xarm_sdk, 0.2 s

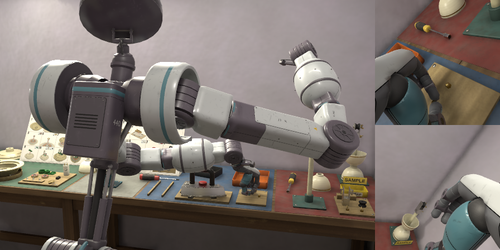R 763 -561 485, 34 -17 -93, 83 -41 37, 46, tips 22 25 153, 34 91 155, 9 91 154. L 680 -292 21, 0 1 -100, -94 35 1, 0, tips 24 -45 133, 27 -70 135, 9 -55 86. Base. Camera -988 -625 677, 92 35 -20, 36 -93 0
right.set_servo_cartesian([763.3, -561.1, 484.5, 158.0, 0.2, 63.9])
right.set_gripper_position(330)
right.move_thumb(21.8, 24.5, 152.8)
right.move_index(34.0, 91.2, 154.7)
right.move_middle(9.2, 91.1, 154.1)
left.set_servo_cartesian([680.2, -292.2, 20.7, 179.7, 0.2, -110.5])
left.set_gripper_position(0)
left.move_thumb(24.0, -44.6, 133.2)
left.move_index(27.2, -69.9, 135.3)
left.move_middle(8.6, -54.6, 86.2)
base.move(0.0, 0.0, 0.0)

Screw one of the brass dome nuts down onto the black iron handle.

right.set_servo_cartesian([763.2, -561.0, 484.1, 158.0, 0.2, 63.9])
right.set_gripper_position(329)
right.move_thumb(21.7, 24.8, 152.8)
right.move_index(34.0, 91.4, 154.1)
right.move_middle(9.2, 91.2, 154.1)
left.set_servo_cartesian([680.4, -292.2, 45.7, 180.3, 0.4, -110.5])
left.move_thumb(24.2, -47.2, 132.3)
left.move_index(27.4, -67.7, 134.1)
left.move_middle(8.6, -54.5, 86.0)
base.move(-0.1, 0.0, 0.0)
